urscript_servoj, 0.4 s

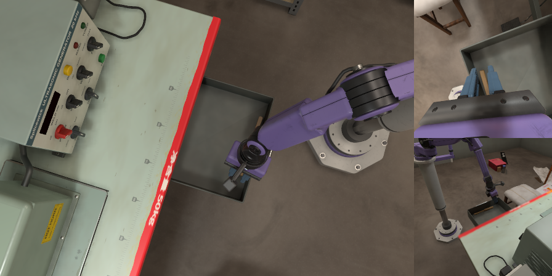R joints -17 -19 74 83 58 16 81, 472 359 93, 5 33 -94, 99 -16 -1, 24. Camera 543 398 1056, 4 -11 -99, -95 -30 0
servoj([-0.3026, -0.3355, 1.2884, 1.4546, 1.0076, 0.2860, 1.4135])
rq_move(191)

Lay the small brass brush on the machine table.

servoj([-0.2502, -0.3176, 1.5171, 1.1431, 1.0995, 0.5995, 1.2531])
